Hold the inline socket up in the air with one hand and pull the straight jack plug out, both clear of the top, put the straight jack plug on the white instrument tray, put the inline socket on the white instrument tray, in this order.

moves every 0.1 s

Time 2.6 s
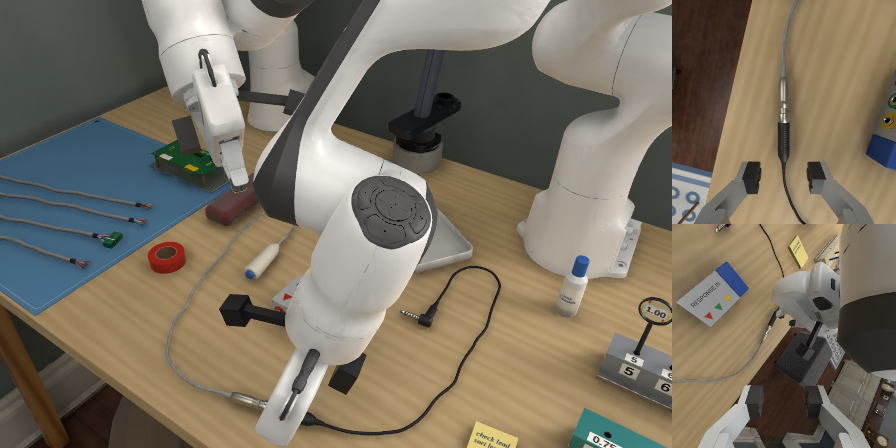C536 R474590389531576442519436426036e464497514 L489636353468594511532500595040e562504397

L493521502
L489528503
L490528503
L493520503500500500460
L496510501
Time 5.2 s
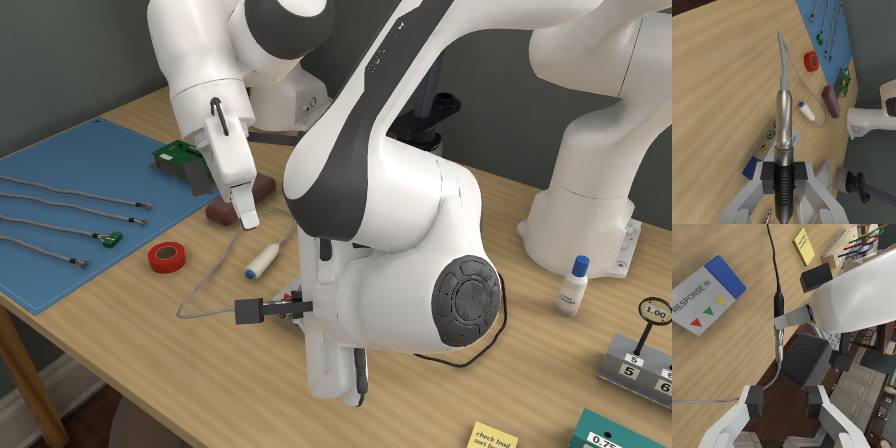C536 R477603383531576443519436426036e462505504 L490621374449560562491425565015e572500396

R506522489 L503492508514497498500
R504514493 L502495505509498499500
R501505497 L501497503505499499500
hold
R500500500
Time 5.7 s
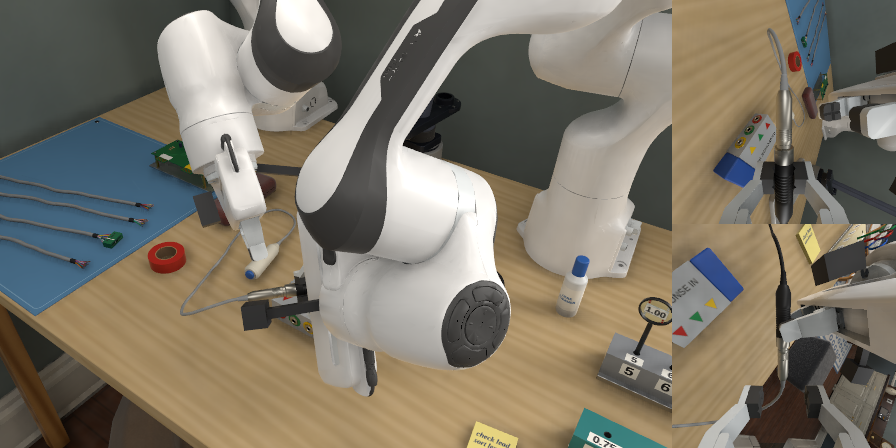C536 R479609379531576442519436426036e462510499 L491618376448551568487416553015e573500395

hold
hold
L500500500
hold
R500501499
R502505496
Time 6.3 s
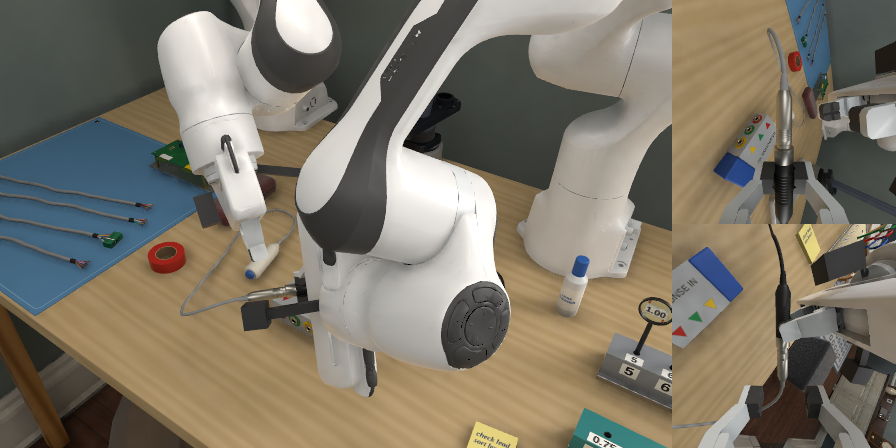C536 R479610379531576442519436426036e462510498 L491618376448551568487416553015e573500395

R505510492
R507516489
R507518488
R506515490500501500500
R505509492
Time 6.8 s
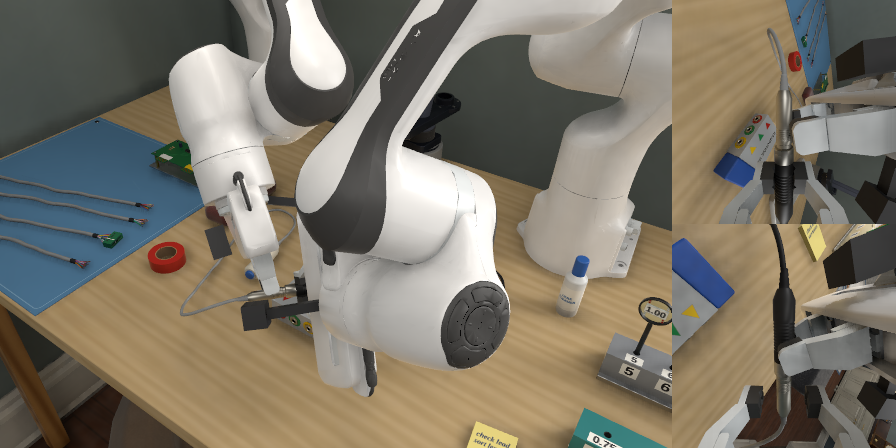C536 R483618373531576443519436425036e463518492 L491618376448551568487416553015e573500395

R502504496
hold
hold
R500500500500500500464
hold
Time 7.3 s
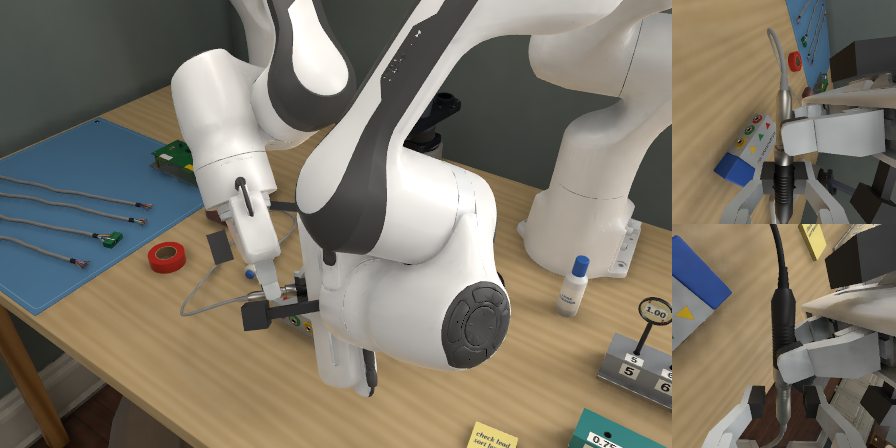C536 R483619373531576443519436425025e463519491 L491618376448551568487416553015e573500395

hold
hold
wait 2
R499499499
R495499498
R489500497
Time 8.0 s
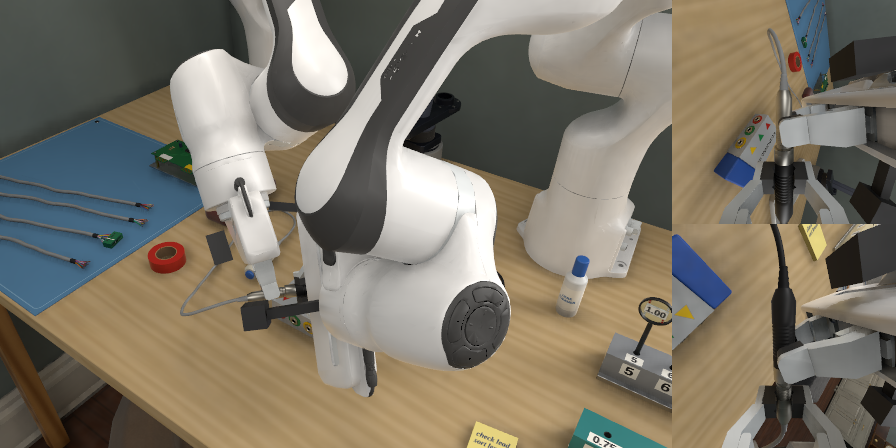C536 R483618372531576443519436425012e463519491 L491618376448551568487416553015e573500395

R484500496
R478500495499501500500
R472500494
R470500494
R478500495
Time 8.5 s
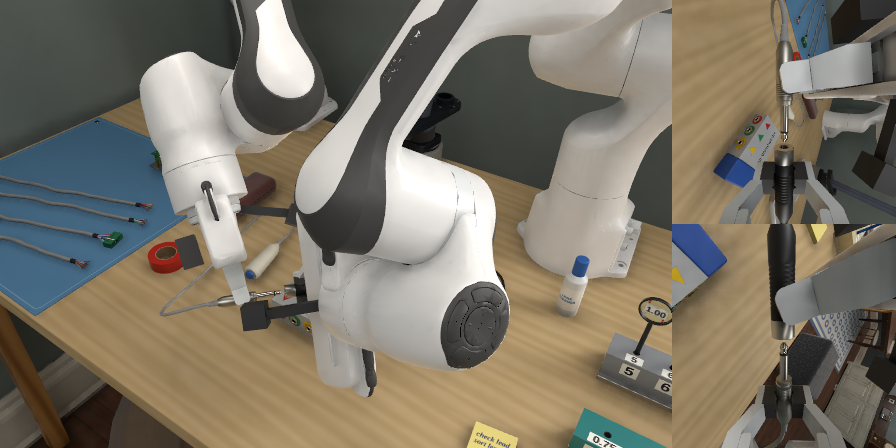C536 R473618370531575442518436426012e459520491 L491618376448551568487416553015e573500395

R489500497
R494500498
hold
hold
R500500502
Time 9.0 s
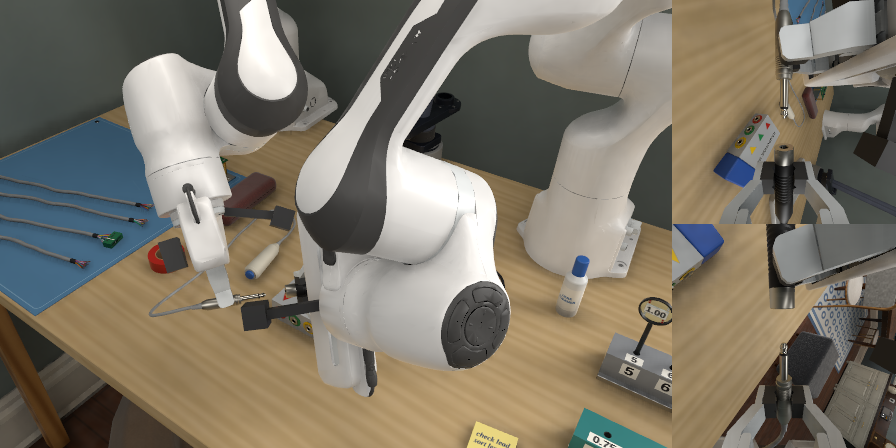C536 R470618369531575442518435426012e458520490 L491618376448551568487416553015e573500395

R500500510501499501500
R500500519501498502500
R502500532502497504500
R505501543504495506500
R510500549505492507500
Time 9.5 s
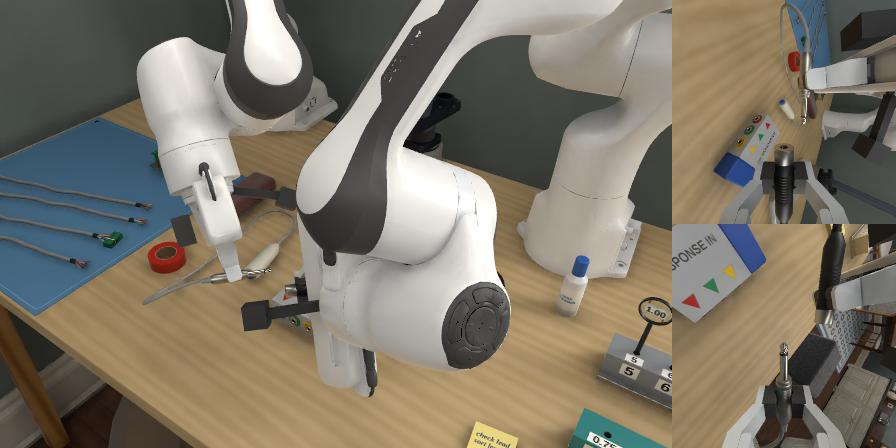C536 R471618383529579445526439425012e458513497 L491618376448551568487416553015e573500395

R516501551507490509500
R523501549508488511500
R530501546509486512500
R535501542510485512500 L500500500
R538500539510484512500
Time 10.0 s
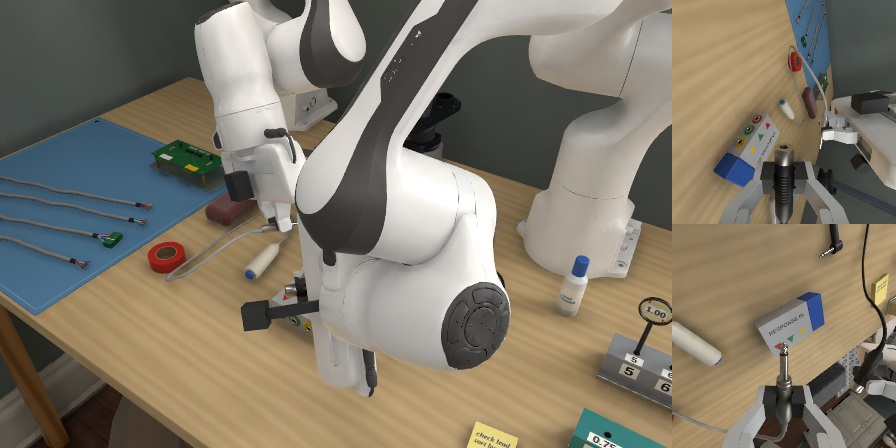C536 R484619409523590464554458427012e469500510 L491618376448551568487416553015e573500395

R539500539511482512500
R539501539511482511500
R539501538511482509500
R539501538512482508500
R539503537512483507500
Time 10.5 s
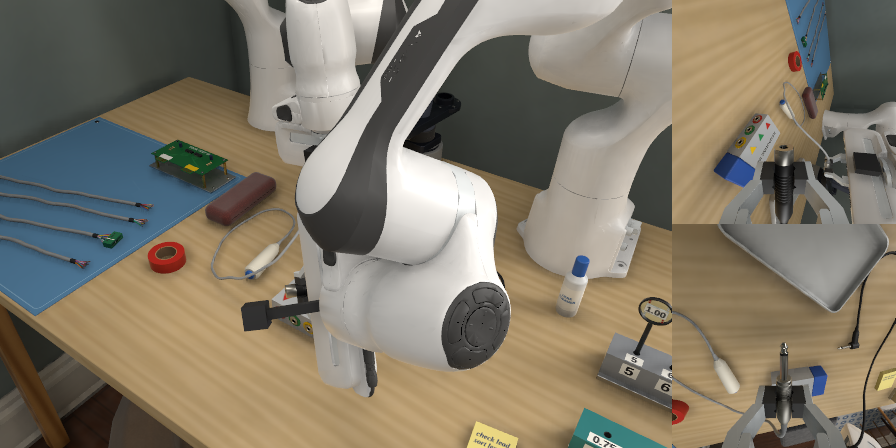C536 R506620430512599490582485445012e478495520 L491618376448551568487416553015e573500395

R538507536512483506500
R536515535511485504500
R534524532508488502500
R529535527505493501500e521513486
R523542521503497501500
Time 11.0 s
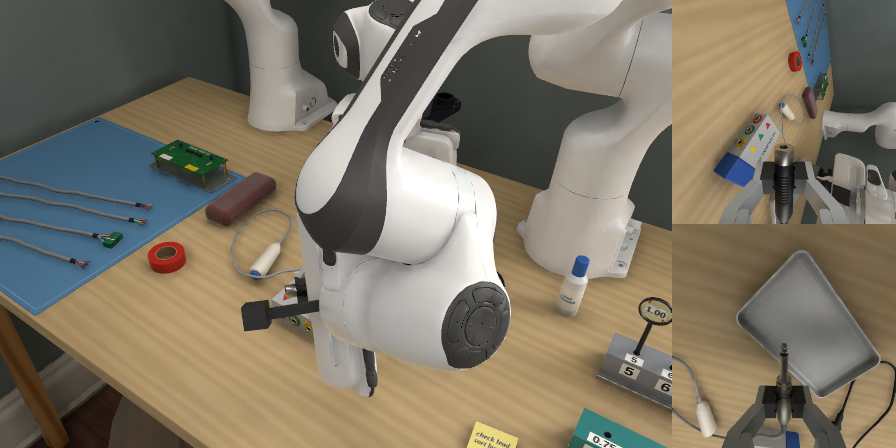C536 R525630448504600509594500465012e486498518 L491618376448551568487416553015e573500395

R517543515501499500500
R512538511
R507528506
R503518502499500500513
R501508500
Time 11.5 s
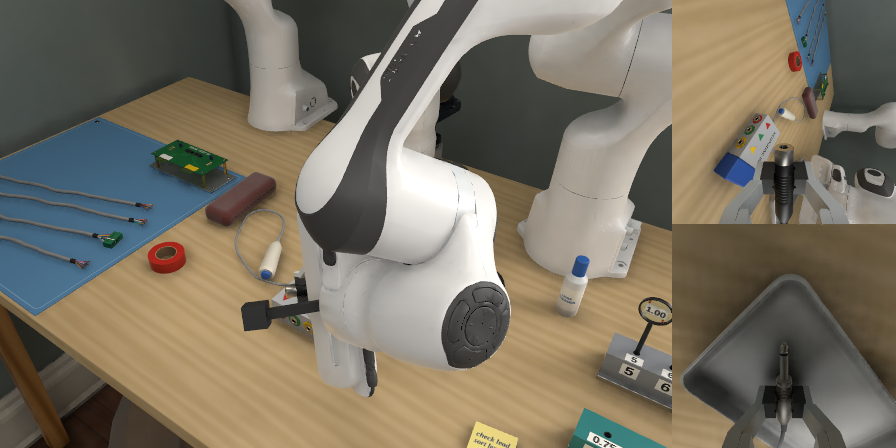C536 R530648453503599510594500466014e494507509 L491618376448551568487416553015e573500395

R500503500
hold
hold
hold
hold
hold
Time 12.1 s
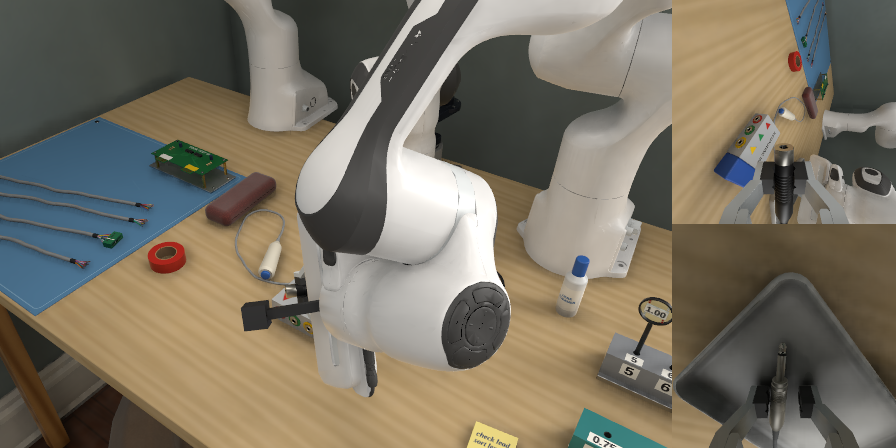C536 R531649453503599510594500466025e494507509 L491618376448551568487416553015e573500395

R500491500 L503500503497502502500
R498481500 L506501507493505504500
R491472499500501499500 L508501512489509505500
R480470499501503500500 L511500516486513506500
R467474497500504500500 L513501519484516508500
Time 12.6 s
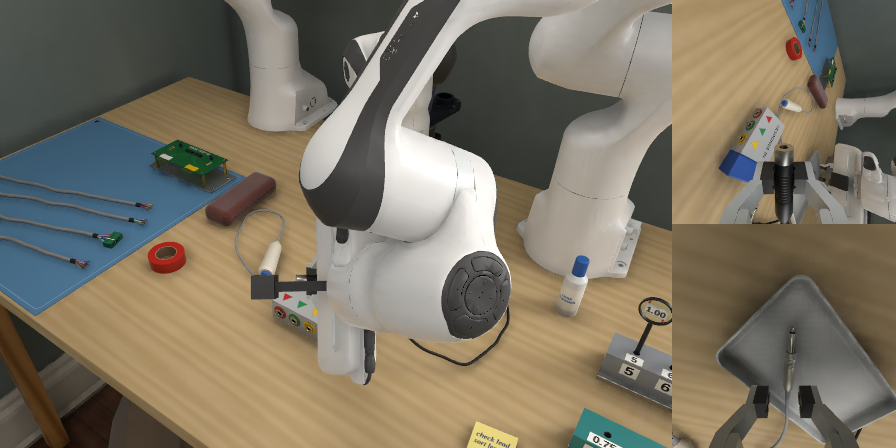C536 R526638453504599509593500464025e489501516 L495618381452558566501425566015e574497400

R455481498500505500500 L514501519483517508500
R449485498501507500500 L514501520484517508500
R450486498501507500500 L514501519484518507500
R449486498500507501500 L515502520485519507500
R449486498500507501500 L514501519486519507500
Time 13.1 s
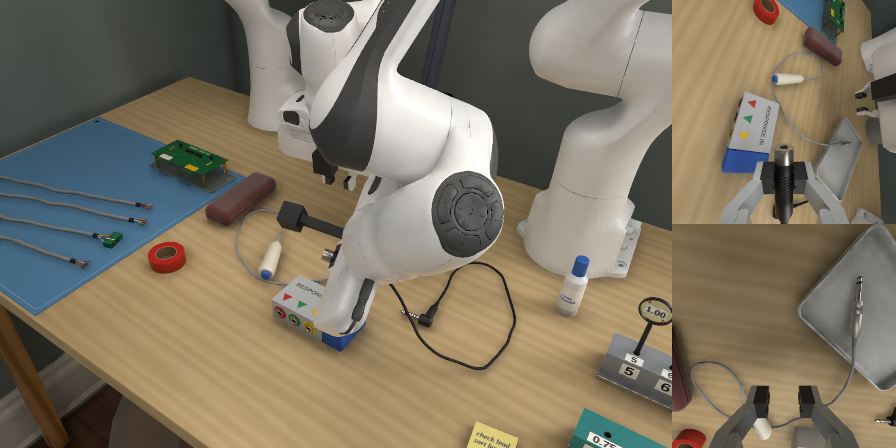C536 R500629452505600509589500454025e477493524 L503619392463571560538452579015e577492412

R449486497501507500500 L514501519486520506500
R449486497501506500500 L514500520486521506500
R449486497500506500500 L514500519487521506500
R449486498500507501500 L515501519488521505500
R449486498500507501500 L514501520489521505500
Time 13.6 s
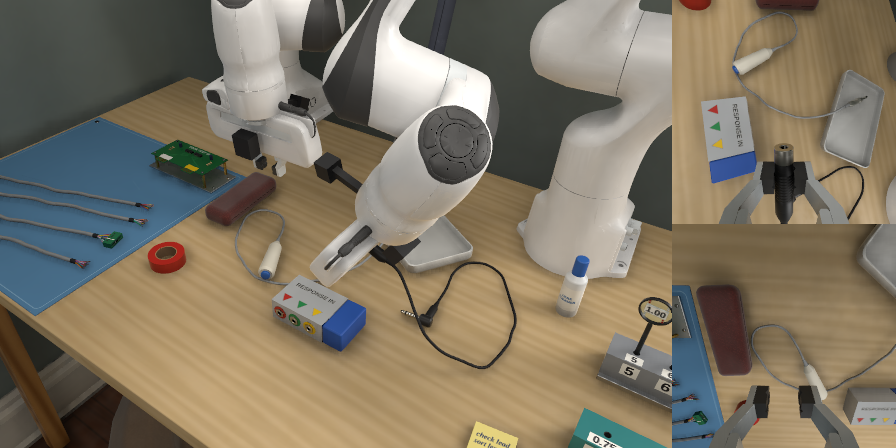C536 R471621451506599508582499443025e468490531 L511620403477582553572478566015e581488425

R450486498501507500500 L514501519489522505500
R450486497501507500500 L515501519490523504500
R450486497500507500500 L515501519491523503500
R453487497500506501500 L514501520491523503500
R458488498500505501500 L514501520491523503500
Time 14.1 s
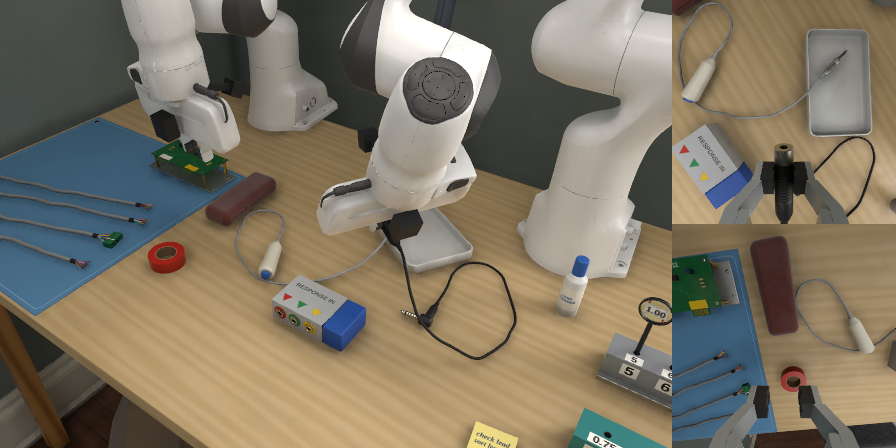C536 R444614450507599508574500433025e462489535 L519620414490590543595496530015e587487437

R469492499500504500500 L514501519492523503500e512500526
R480495499500503500500 L515501519493524502500
R491498499 L515502519494524501500
R497499500 L515504521495524501500
L517511524495524500500
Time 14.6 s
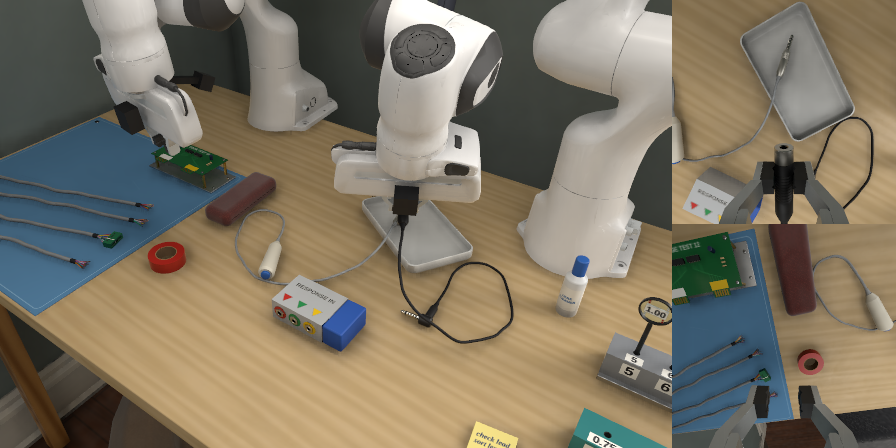C536 R434611449508599507571500430025e460489535 L527622424504595532599501484015e594487449

L520520526496522500500
L519532526498515500500
L517541524499507500500
L514542520
L510538515
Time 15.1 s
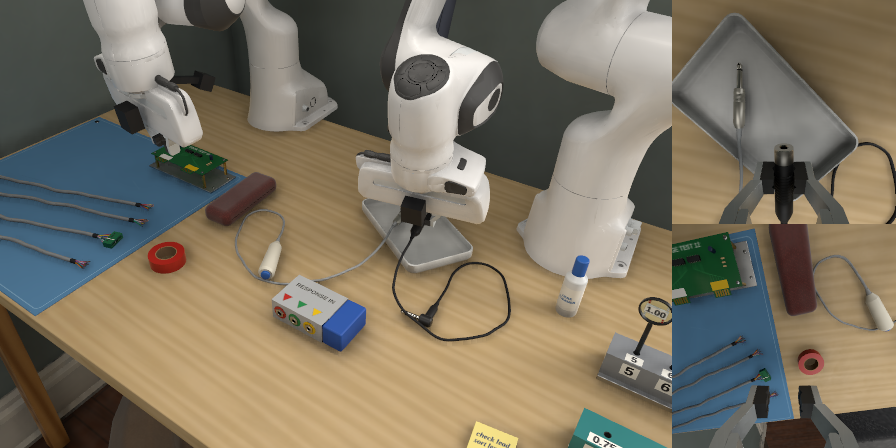C536 R434611449507599507571500430025e460489535 L537639438512596526592500460015e577488436

L506528508
L503518503499500501513
L500509501
L500504500
hold
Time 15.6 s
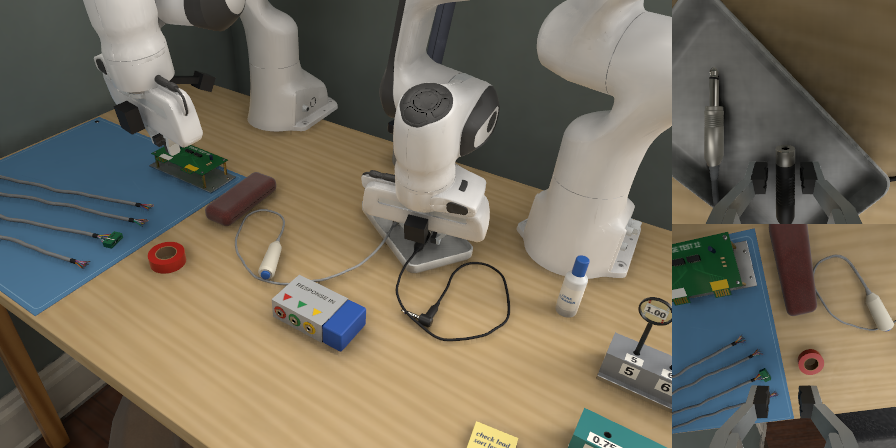C536 R434611449507599507571500430025e460489535 L538649440511596526592500460028e562495423

hold
hold
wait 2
L500493500
L499484500
L495476498
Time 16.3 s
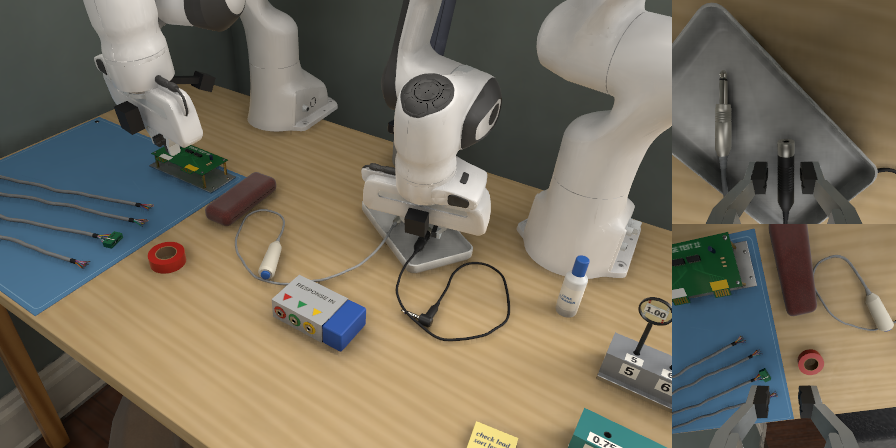C536 R434611449508599507571500430025e460489535 L538644440511596526592500460028e567492428

L490471495
L479471491
L470474488
L464477485501500499500
L461480485
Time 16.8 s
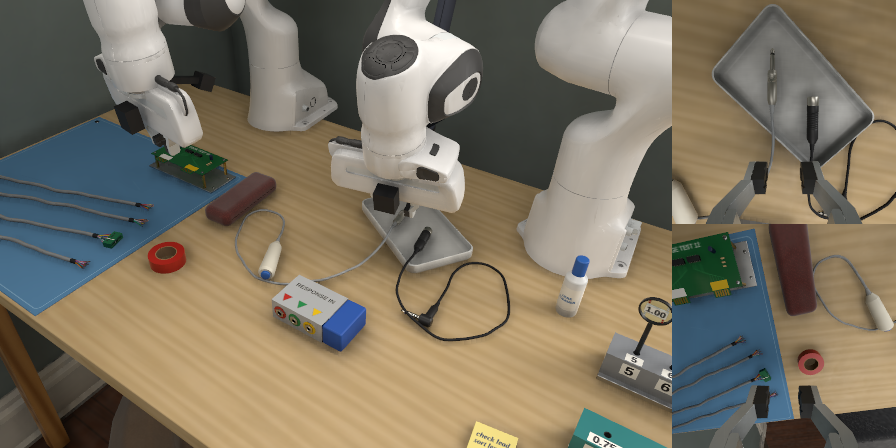C536 R434611449507599507571500430025e460489535 L523630434512596526592500460028e584487441

L464483486
L470485488
L478489491
L485493494
L493497497
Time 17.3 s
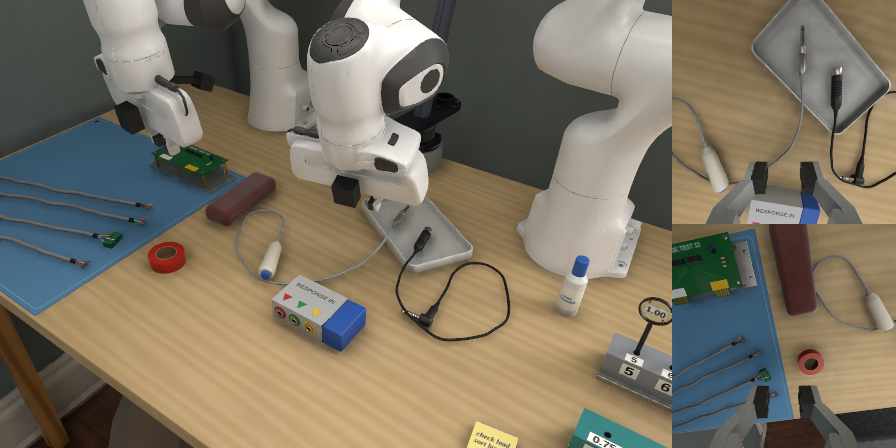C536 R434611449507599507571500430025e460489535 L510623429512596526592500460028e581488436

hold
hold
hold
hold
hold
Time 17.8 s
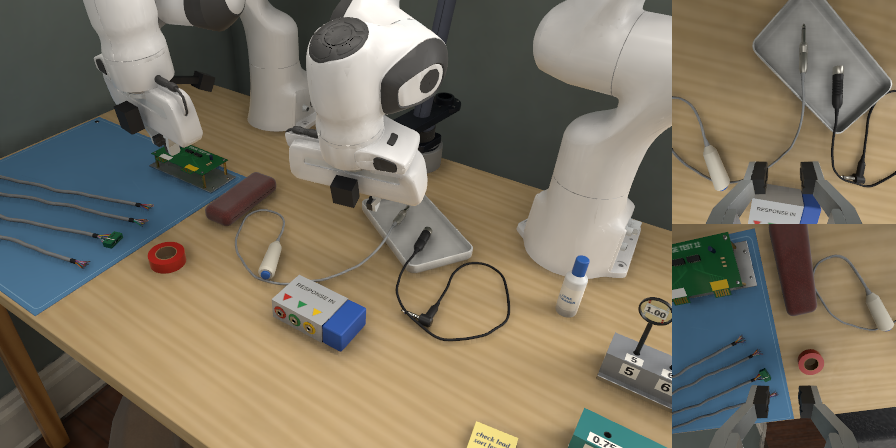C536 R434611449507599507571500430025e460489535 L510623429511596526592500460028e581488436

hold
hold
hold
hold
hold
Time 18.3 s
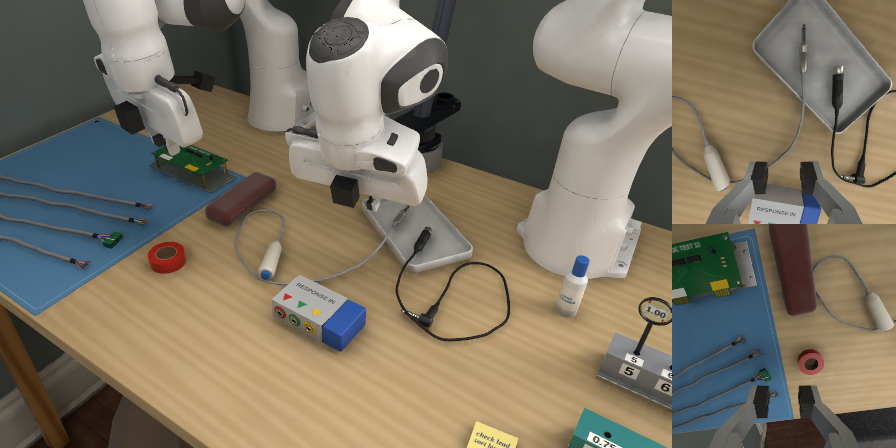C536 R434611449507599507571500430025e460489535 L510623429511596526592500460028e581488436

done
